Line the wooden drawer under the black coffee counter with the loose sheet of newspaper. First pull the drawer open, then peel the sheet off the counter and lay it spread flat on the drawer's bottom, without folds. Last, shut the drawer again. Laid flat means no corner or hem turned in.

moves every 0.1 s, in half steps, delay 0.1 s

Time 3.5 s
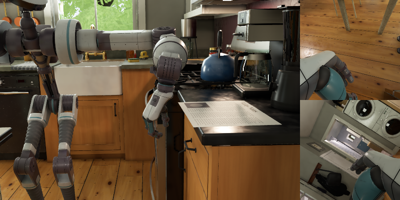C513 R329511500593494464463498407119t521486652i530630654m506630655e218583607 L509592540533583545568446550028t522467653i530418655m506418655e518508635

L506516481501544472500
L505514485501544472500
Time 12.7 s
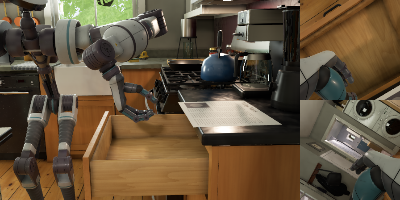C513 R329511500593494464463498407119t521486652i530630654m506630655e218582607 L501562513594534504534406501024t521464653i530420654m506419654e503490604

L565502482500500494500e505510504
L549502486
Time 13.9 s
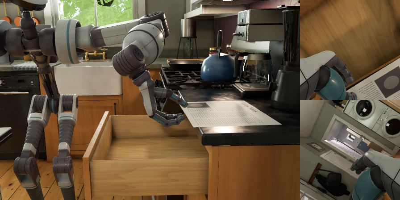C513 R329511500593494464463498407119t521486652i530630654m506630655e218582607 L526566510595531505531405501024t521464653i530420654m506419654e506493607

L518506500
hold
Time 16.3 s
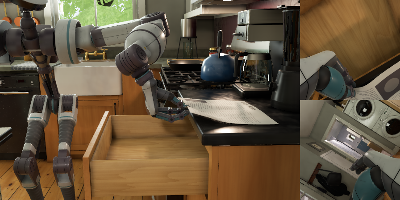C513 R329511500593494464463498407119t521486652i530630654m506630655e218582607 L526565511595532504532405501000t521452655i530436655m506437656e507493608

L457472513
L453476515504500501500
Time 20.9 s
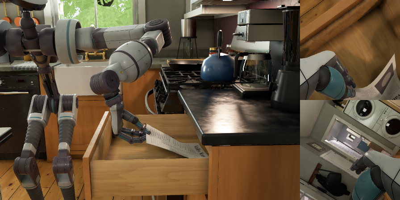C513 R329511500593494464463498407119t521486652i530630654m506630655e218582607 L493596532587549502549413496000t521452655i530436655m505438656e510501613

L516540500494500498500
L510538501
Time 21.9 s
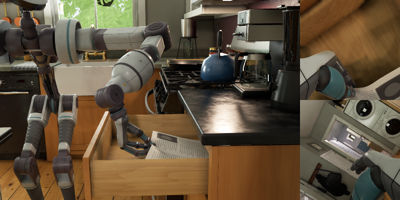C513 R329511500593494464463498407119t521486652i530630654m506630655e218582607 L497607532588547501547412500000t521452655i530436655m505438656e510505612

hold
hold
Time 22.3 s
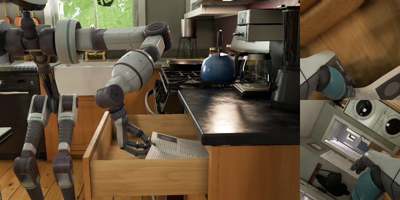C513 R329511500593494464463498407119t521486652i530630654m506630655e218582607 L497607532588547501547412500000t521452655i530436655m505438656e510505612

hold
hold
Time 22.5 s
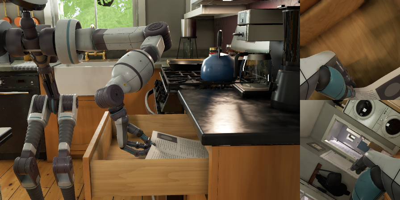C513 R329511500593494464463498407119t521486652i530630654m506630655e218582607 L497607532588547501547412500000t521452655i530436655m505438656e510505612

hold
hold
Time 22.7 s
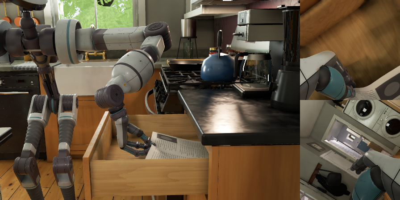C513 R329511500593494464463498407119t521486652i530630654m506630655e218582607 L497607532588547501547412500000t521452655i530436655m505438656e510505612

hold
hold
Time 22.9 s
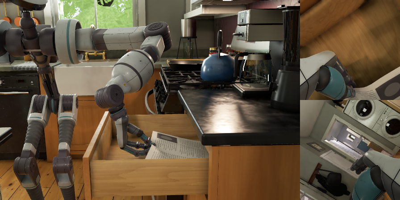C513 R329511500593494464463498407119t521486652i530630654m506630655e218582607 L497607532588547501547412500000t521452655i530436655m505438656e510505612

Li500506498
Lt501492498i500503499m501501499
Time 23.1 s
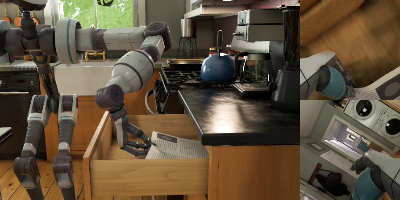C513 R329511500593494464463498407119t521486652i530630654m506630655e218582607 L497607532588547501547412500000t521452655i530436655m505438656e510505612

Lt501501498i500495500m501493499
Lt500508498i500490500m500486500
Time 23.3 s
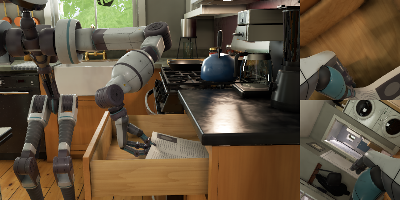C513 R329511500593494464463498407119t521486652i530630654m506630655e218582607 L497607532588547501547412500000t521453655i530436655m506437655e510505612

Lt501509499i500485501m500486500
Lt500509500i500490498m500491500
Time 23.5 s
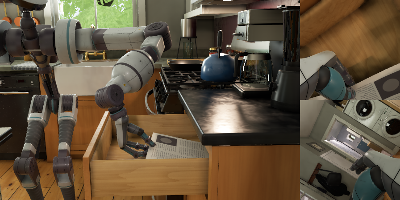C513 R329511500593494464463498407119t521486652i530630654m506630655e218582607 L497607532588547501547412500007t521456653i530431656m506428655e510505612

Lt500504500i500493499
Li500498499
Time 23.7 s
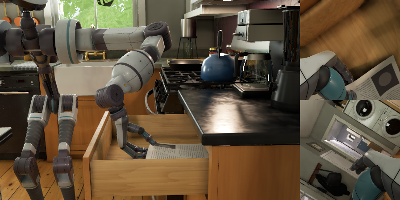C513 R329511500593494464463498407119t521486652i530630654m506630655e218582607 L497607532588547501547412500019t521462653i530424655m506422655e510505612

Lt500499500i500499500m500501500
L494500500499500504500t500502500i500498500m500497500
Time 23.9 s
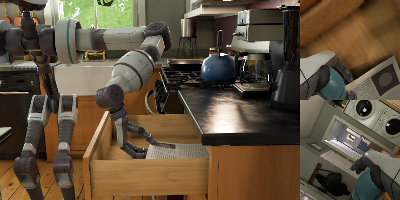C513 R329511500593494464463498407119t521486652i530630654m506630655e218582607 L497607532588547501547412500020t521462653i530422655m506422655e510505612

L489498501498500511500t500504500i500496500m500496500
L484494500500500518500
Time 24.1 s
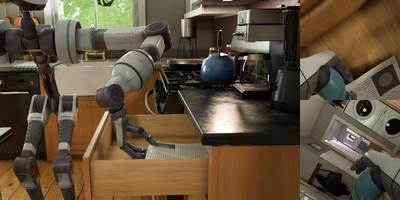C513 R329511500593494464463498407119t521486652i530630654m506630655e218582607 L496607532587549501549413500022t521463653i530421655m506421655e510505612

L480492501500500524500
L476490500499500528500
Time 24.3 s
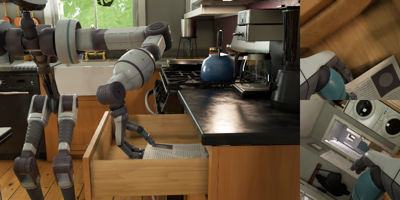C513 R329511500593494464463498407119t521486652i530630654m506630655e218582607 L494607532583555500555417500027t521466653i530418655m506418655e511505614

L474488499501500530500
L472468499500500524500e510500525
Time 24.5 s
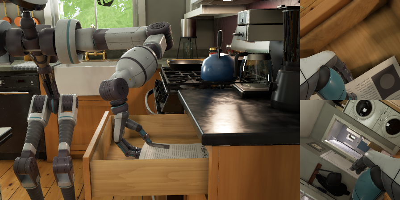C513 R329511500593494464463498407119t521486652i530630654m506630655e218582607 L490606532577564500564423500028t521466653i530418655m506418655e512505617

L466438500501500514500e509494521
L462414501
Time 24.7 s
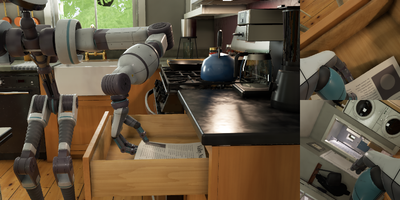C513 R329511500593494464464498407119t521486652i530630654m506630655e218582607 L487602532572570500570428500028t521466653i530418655m506418655e513505620

L462404499500498500500
L453408499501498496500
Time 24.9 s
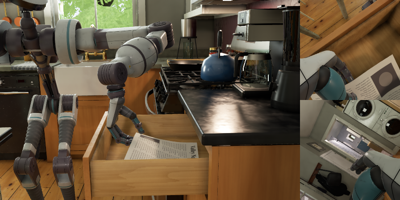C513 R329511500593494464464498407119t521486652i530630654m506630655e218582607 L483592532571571500571429500028t521466653i530418655m506418655e513503621

L440416499501498490500
L422436499500500487500e477474454
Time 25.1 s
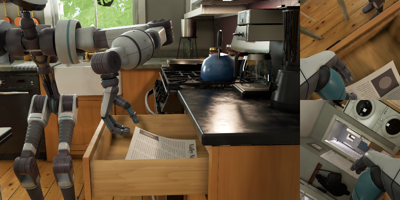C513 R329511501593494464463498407119t521486652i530630654m506630655e218582607 L477582532572569500569428500028t521466653i530418655m506418655e513500620

L405458500502500483500e465472433
L397478501501498480500e453470417
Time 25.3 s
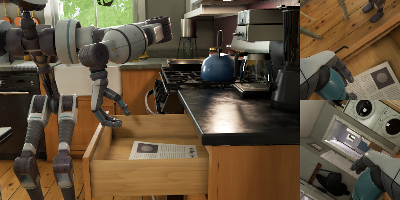C513 R329511501593494464463498407119t521486652i530630654m506630655e218582607 L469576532575566500566425500028t521466653i530418655m506418655e511497616

L393488498501498480500e444468409
L392494499501500480500e432476402
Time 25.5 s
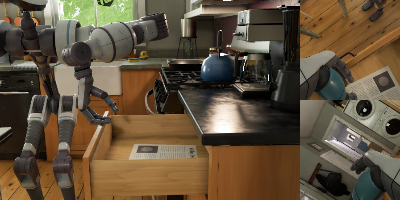C513 R329512500593494464463498407119t521486652i530630654m506630655e218583607 L457574532580560500560420501028t521466653i530418655m506418655e506494607

L392498499500500479500e426478402
L406526501500500482500
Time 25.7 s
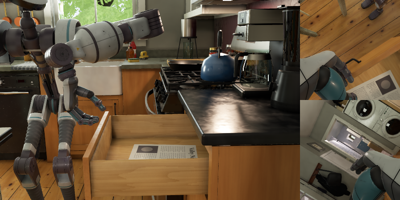C513 R329511500593494464463498407119t521486652i530630654m506630655e218582607 L446573532585553500553415500028t521466653i530418655m506418655e499491597

L426554500500500484500
L459576499500500487500
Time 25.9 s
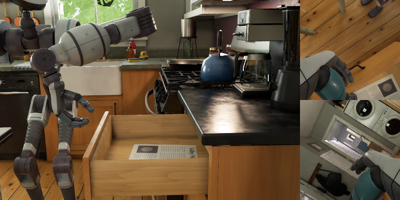C513 R329511500593494464463498407119t521486652i530630654m506630655e218582607 L435578532589546501546411500028t521466653i530418655m506418655e487490582

L490582499e473536467
L506572502500500497500e492538482
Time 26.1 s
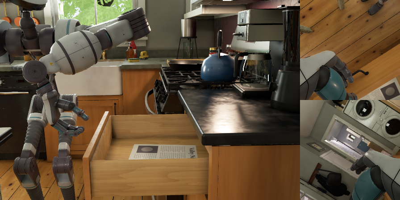C513 R329511500593494464463498407119t521486652i530630654m506630655e218582607 L433584531590543501543410500028t521466653i530418655m506418655e484491579

L510556504e498530493
L506534500
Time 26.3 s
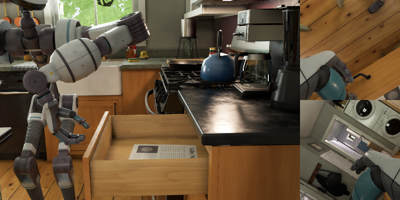C513 R329511500593494464463498407119t521486652i530630654m506630655e218582607 L434592532591542501542409500028t521466653i530418655m506418655e483496577

L501512498
hold
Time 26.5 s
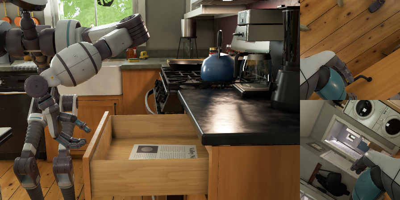C513 R329511500593494464463498407119t521486652i530630654m506630655e218583607 L434595532591542501542409500028t521466653i530418655m506418655e482498576

hold
hold
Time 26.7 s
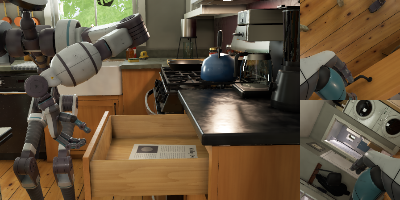C513 R329511500593494464463498407119t521486652i530630654m506630655e218583606 L434595532591542501542409500028t521466653i530418655m506418655e483498576

L517502499
L534504500
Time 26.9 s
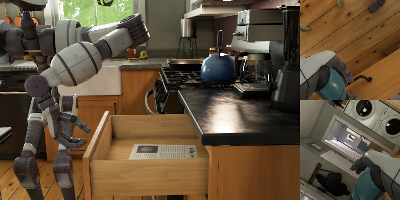C513 R329511500593494464463498407119t521486652i530630654m506630655e218583607 L435595532591542501542409500028t521466653i530418655m506418655e483498576

L547502501
L550500501
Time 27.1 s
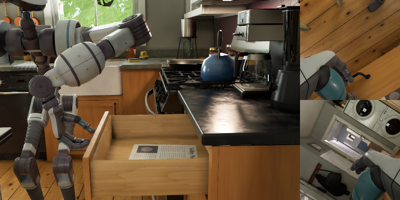C513 R329511500593494464463498407119t521486652i530630654m506630655e218583607 L439595532591542501542409500027t521466653i530418655m506418655e485498578

L561502500e538502535
L577502500t500503501e545504546
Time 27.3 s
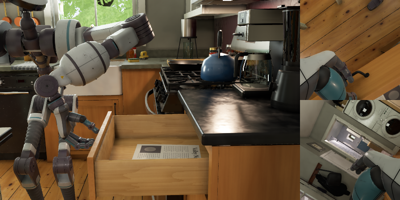C513 R329511501593494464463498407119t521486652i530630654m506630655e218583607 L444595532591542501542409500026t521464653i530418655m506418655e488497581

L595502500e551506557
L605502501e553508564
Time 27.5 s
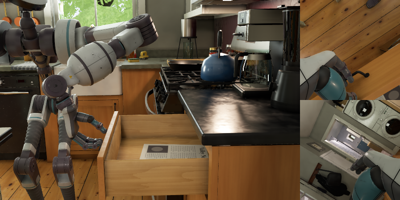C513 R329511500593494464464498407119t521486652i530630654m506630655e218582607 L453595532591542501542409500026t522464653i530418655m506418655e492498586

L609502502t499504500e550506567
L609500499e548506567
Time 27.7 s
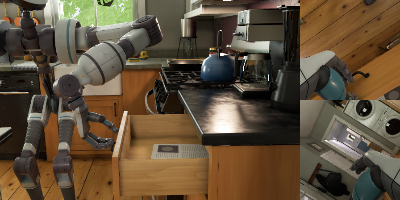C513 R329511500593494464463498407119t521486652i530630654m506630655e218582607 L464595532591542501542409500026t521465653i530418655m506418655e498498593

L609500499t500504500e543506566
L609502502e537508561
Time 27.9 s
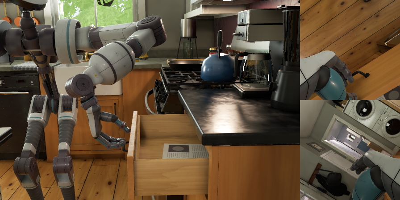C513 R329511500593494464463498407119t521486652i530630654m506630655e218582607 L475595532591542501542409500026t522465653i530418655m506418655e502499600

L609500499t500504501e536506563
L608500501e531508559
